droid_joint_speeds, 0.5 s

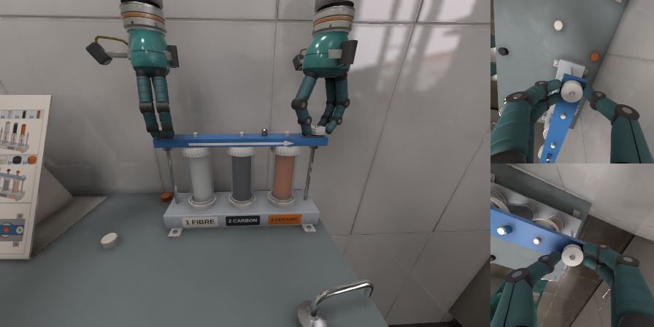R joints 90 47 -65 77 -90 97 -66, 540 -161 1009, 0 0 -100, 42 -91 0, 32, tips 0 -25 146, 12 24 146, -12 24 146. L joints 92 44 -67 76 -89 96 65, 541 134 1009, 1 0 -100, 97 24 1, 32, tips 0 25 146, 12 -24 147, -12 -24 147. Torso joints 485. Base. Camera 201 -4 1077, 92 -4 -39, -5 -100 0

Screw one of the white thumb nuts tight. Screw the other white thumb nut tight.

[0.00, 0.01, 0.00, 0.02, -0.01, 0.00, -1.27, 0.81, 0.000, -0.002, -0.002, 0.000, -0.009, 0.000, 0.000, 0.006, 0.000, 0.00, 0.01, 0.00, 0.01, 0.00, -0.01, 1.26, 0.93, 0.000, -0.030, -0.011, 0.000, 0.024, -0.008, 0.000, 0.023, -0.008, 0.000, 0.000, 0.000, 0.000]
